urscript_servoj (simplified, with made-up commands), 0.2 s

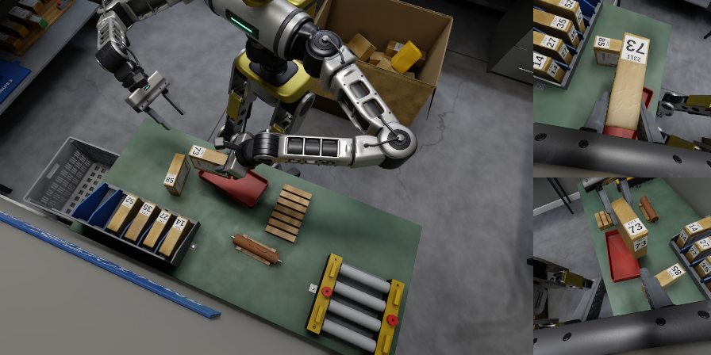R joints 61 39 -56 111 -80 72 -35, 389 -15 241, -10 72 -68, 99 14 0, 52. L joints 84 74 -92 128 -86 49 -17, 385 165 191, 24 -56 -79, -92 -39 0, 35. Torso joints 440. Base. Camera 608 490 987, -32 -23 -92, -66 75 4
right: servoj([1.0662, 0.6764, -0.9759, 1.9348, -1.3953, 1.2603, -0.6143])
right: rq_move(134)
left: servoj([1.4725, 1.2923, -1.6046, 2.2353, -1.4989, 0.8485, -0.2926])
left: rq_move(174)
set_torso([0.440])
set_base([0.000, 0.000, 0.0000])

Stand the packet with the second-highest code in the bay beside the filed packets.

right: servoj([1.0653, 0.6767, -0.9757, 1.9350, -1.3951, 1.2598, -0.6151])
left: servoj([1.4669, 1.1669, -1.5893, 2.2070, -1.4527, 0.8734, -0.3605])
left: rq_move(184)
set_base([0.000, 0.000, 0.0003])
